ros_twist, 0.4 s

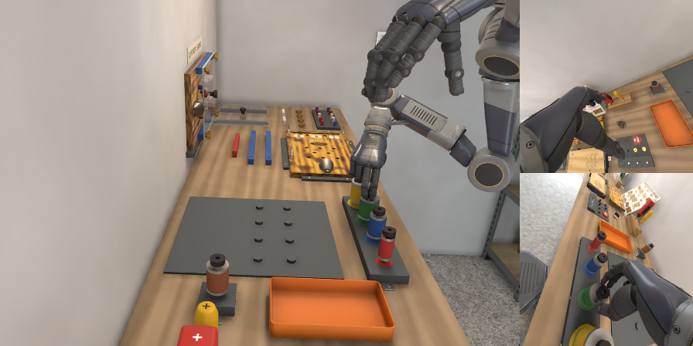R 303 -298 103, 0 1 -100, 61 79 1, 35, tips 15 22 124, 24 71 125, 6 72 125, -10 40 66, -22 39 60. L 506 106 460, 0 0 -100, -100 0 0, 96, tips 15 12 123, 21 -106 124, 4 -106 125, -13 -107 122, -28 -104 102. Base. Camera 821 569 574, -24 -88 -41, -97 24 4

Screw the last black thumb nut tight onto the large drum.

right_twist: {linear: {x: 0.000, y: -0.001, z: -0.002}, angular: {x: 0.00, y: 0.00, z: 0.00}}
right_gripper: {position: 0.008}
right_thumb: {thumb_x: 0.000, thumb_y: 0.023, thumb_z: 0.000}
right_index: {index_x: -0.002, index_y: -0.017, index_z: 0.000}
right_middle: {middle_x: 0.000, middle_y: -0.015, middle_z: -0.001}
right_ring: {ring_x: 0.000, ring_y: 0.000, ring_z: 0.000}
right_little: {little_x: 0.000, little_y: 0.000, little_z: 0.000}
left_twist: {linear: {x: -0.001, y: 0.000, z: 0.000}, angular: {x: 0.00, y: 0.00, z: 0.00}}
left_gripper: {position: 0.096}
left_thumb: {thumb_x: 0.000, thumb_y: 0.000, thumb_z: 0.000}
left_index: {index_x: 0.000, index_y: 0.000, index_z: 0.000}
left_middle: {middle_x: 0.000, middle_y: 0.000, middle_z: 0.000}
left_ring: {ring_x: 0.000, ring_y: 0.000, ring_z: 0.000}
left_little: {little_x: 0.000, little_y: 0.000, little_z: 0.000}
cmd_vel: {linear: {x: 0.000, y: 0.000}, angular: {z: 0.000}}
